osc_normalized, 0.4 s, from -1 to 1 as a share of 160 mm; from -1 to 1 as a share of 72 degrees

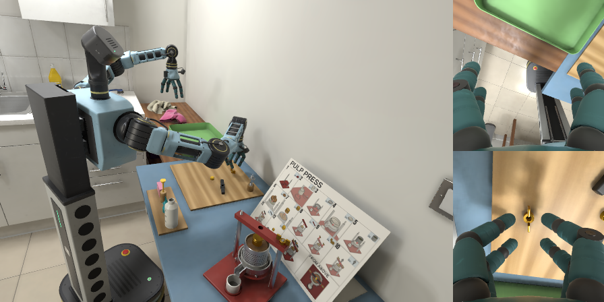R 577 -262 865, -1 0 -100, -98 21 1, 30, tips 19 -23 131, 19 23 131, -19 23 131, -19 -23 131. L 536 199 1132, 0 0 -100, 0 -100 0, 112, tips 19 66 131, 19 -66 131, -19 -66 131, -19 66 131. Base. Camera -354 -947 1508, 70 56 -45, 66 -75 10

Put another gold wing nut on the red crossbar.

[-0.004, -0.004, -0.105, 0.000, 0.000, 0.000, 0.59, 0.000, 0.032, 0.004, 0.000, -0.029, 0.001, 0.000, -0.032, 0.002, 0.000, 0.025, 0.000, 0.000, 0.000, 0.000, 0.000, 0.000, 0.000, -1.00, 0.000, 0.000, 0.000, 0.000, 0.000, 0.000, 0.000, 0.000, 0.000, 0.000, 0.000, 0.000, 0.000, 0.000, 0.000]
